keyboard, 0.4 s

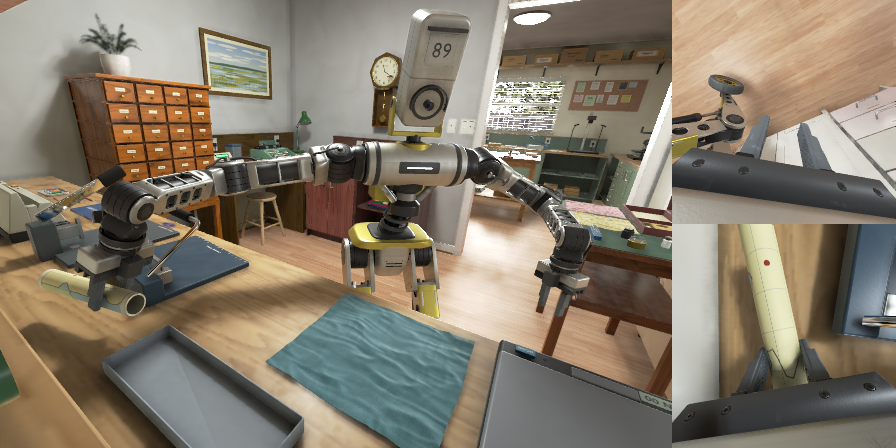R -425 348 507, -38 93 2, 33 11 94, 42. L 624 486 732, 0 100 0, 31 0 -95, 40. Base. Camera 1224, 1 34 94, 100 -4 0

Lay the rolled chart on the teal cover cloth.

R> d86 r8 s33 i1 e1 x3 L> a24 r17 s31 e1
